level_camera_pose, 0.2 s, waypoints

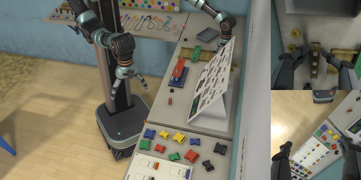R -86 780 839, 0 100 0, 90 0 44, 126, tips 0 -75 146, 12 74 147, -12 74 147. L 463 1049 1387, 0 100 0, -94 0 33, 32, tips 0 25 145, 12 -24 147, -12 -24 146. Base. Camera 1102, -5 68 73, 100 8 0
R478695460500600500590500544126t500500500i500500500m500500500 L616762597500600500406500533032t500500500i500500500m500500500 B500500500

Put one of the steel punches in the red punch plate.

L616764597500600500405500533023t500491497i500507498m500507498
